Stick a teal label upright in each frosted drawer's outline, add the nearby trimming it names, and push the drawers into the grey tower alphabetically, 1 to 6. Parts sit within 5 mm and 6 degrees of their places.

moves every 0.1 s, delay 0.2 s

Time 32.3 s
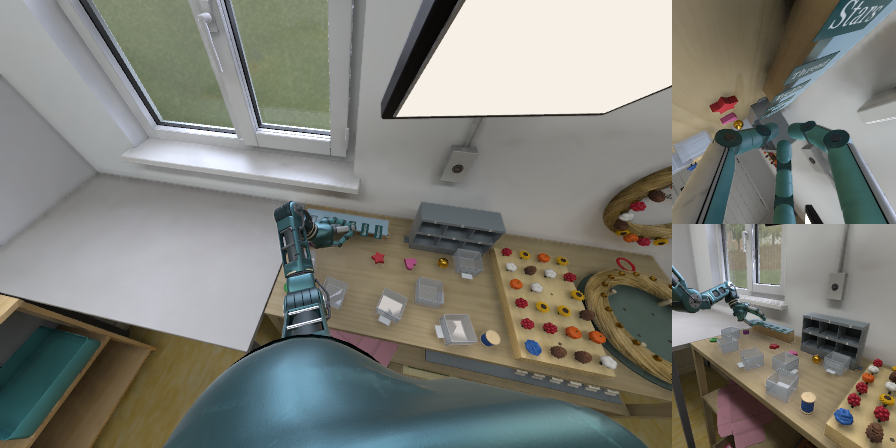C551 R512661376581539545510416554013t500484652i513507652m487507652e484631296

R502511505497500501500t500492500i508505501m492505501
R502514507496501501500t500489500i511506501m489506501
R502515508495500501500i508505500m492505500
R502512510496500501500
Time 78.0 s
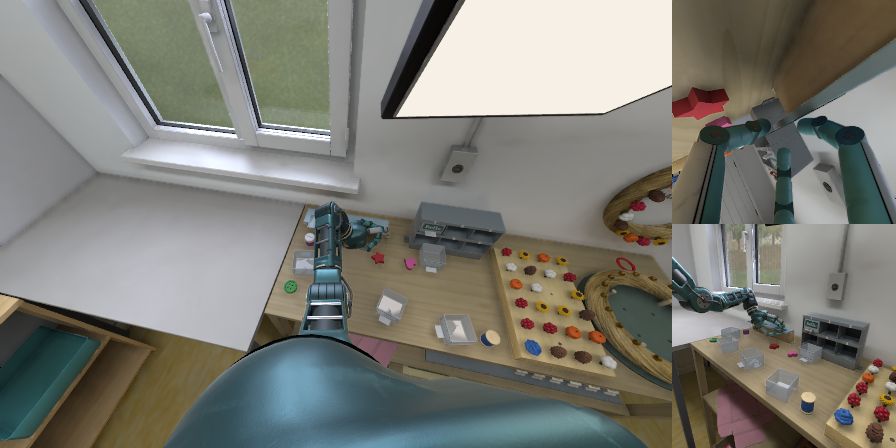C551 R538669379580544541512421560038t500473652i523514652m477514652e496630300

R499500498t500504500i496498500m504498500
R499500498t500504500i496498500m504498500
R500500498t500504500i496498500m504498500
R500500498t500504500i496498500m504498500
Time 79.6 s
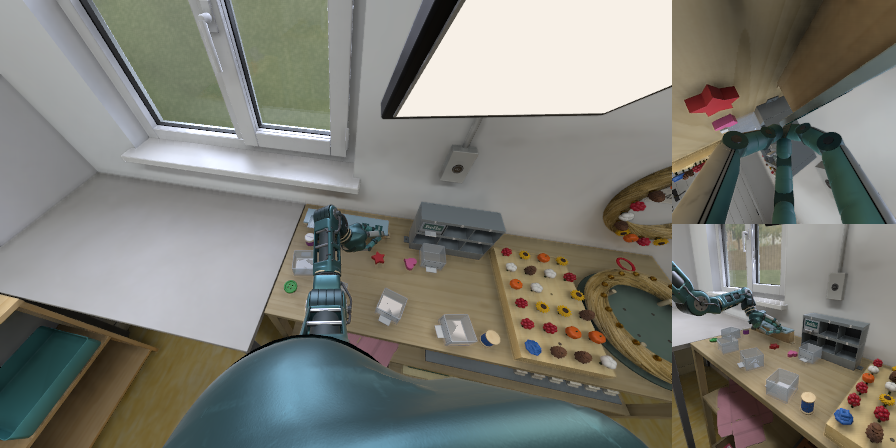C551 R538669376580544541512421560003t500490654i508505654m492505654e495632297

R501488503504500499500
R501485502507500499500i498499499m503498499
R500483500509500498500
R499488500507500498500
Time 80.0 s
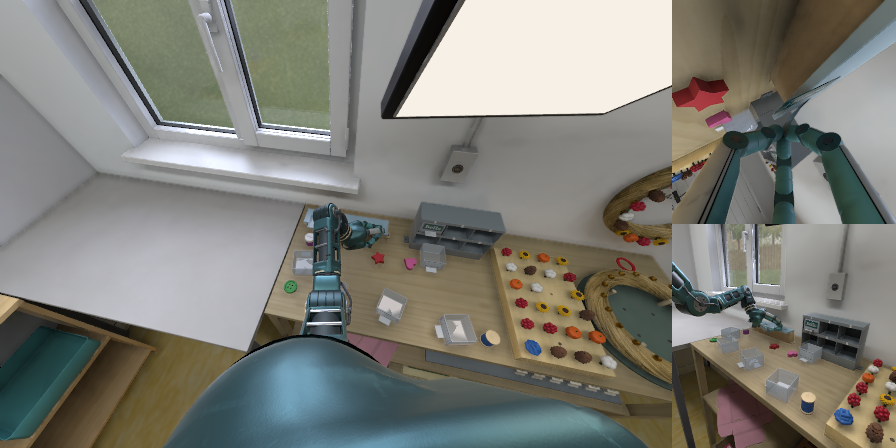C551 R538665378581541543511418556002t500490653i507504652m492505652e495632297

hold
R500499500
hold
R502500499t500502499i499499499m502498499
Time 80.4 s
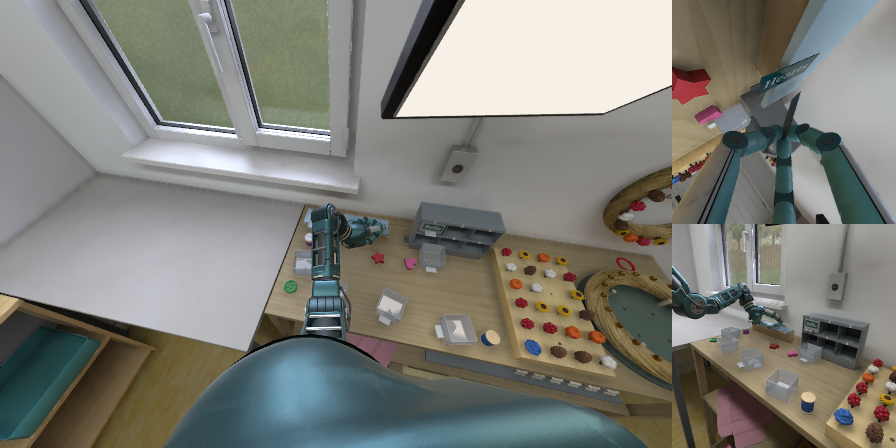C551 R538661378581535547510413549002t500490653i507504653m492504653e495634294

R507499493501501501500t500501500m501499500
R513498487503503503500t500499500i501500500m499500500
R520499480509507507500t500499500i501501500m499501500
R526500476515511513500t500498500i502501500m498501500
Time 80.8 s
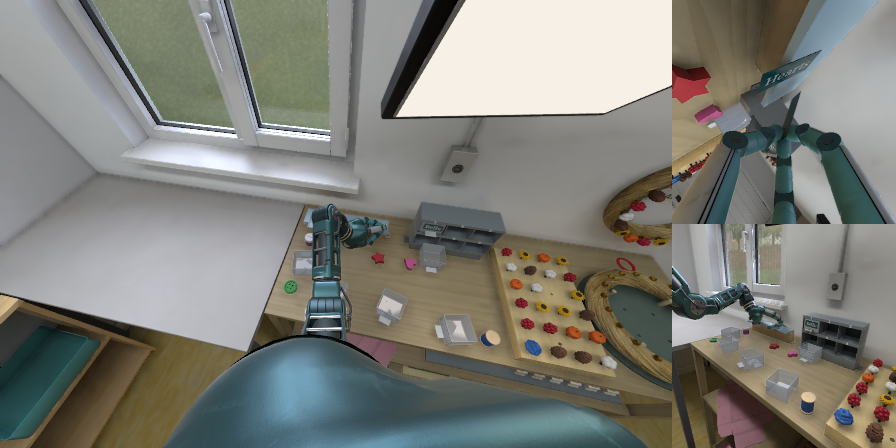C551 R540660376581535546511413548002t500489653i507504653m492505653e496636292

R528501474520515518500t500497500i503502500m497502500
R527502474524518522500t500494500i506504500m494503500
R527505474526519524500t500491500i507504500m493504500
R527507473526519524500t500492499m495503500
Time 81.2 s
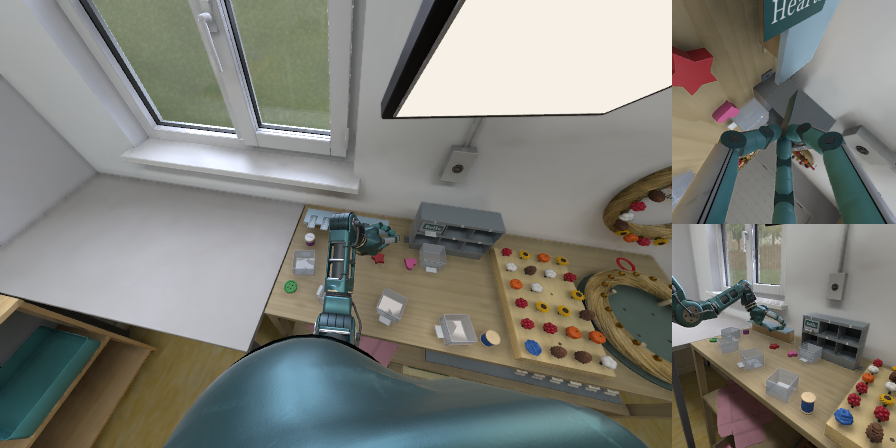C551 R551661366581543541537410522008t500487653i510506652m490506653e503640282

R527509473526519524500t500494499
R527510474526519525500
R526510475526519524500
R525510474526519523500t500500501
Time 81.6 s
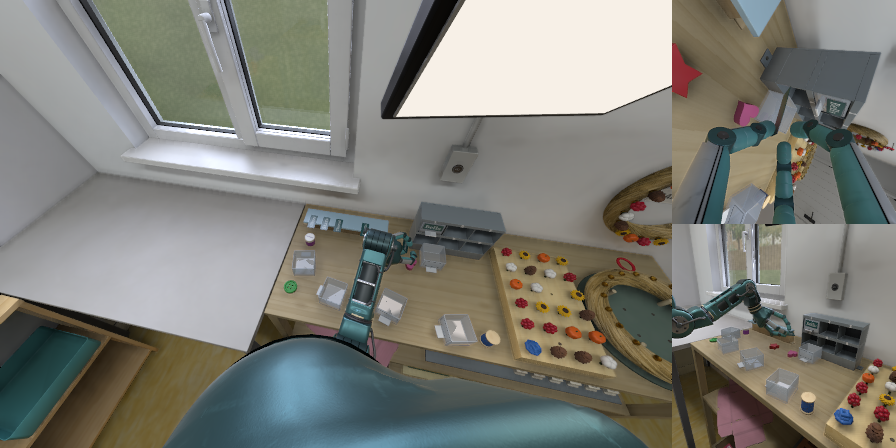C551 R562664354574556537567430475022t500478652i516509652m484509653e508644270

R523510476525518522500t500501501
R522511478523516520500t500502501
R522515480519513517500t500503500
R521520483515510514500
